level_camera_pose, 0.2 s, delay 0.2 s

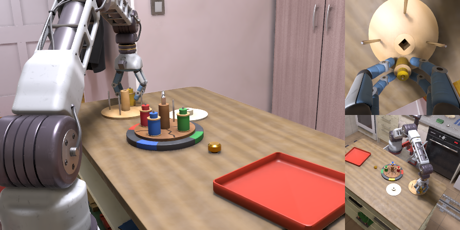R -159 328 1310, 0 100 1, -99 0 15, 32, tips 18 -23 146, 18 24 146, -18 22 146, -18 -23 146. Base. Camera 373, -1 30 96, 100 4 0
R460582578500600501401500515032t500500500i500500500m500500500r500500500 B500500500

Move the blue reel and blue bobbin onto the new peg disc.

R460579578500600501401500515029t500501500i500498501r500500501
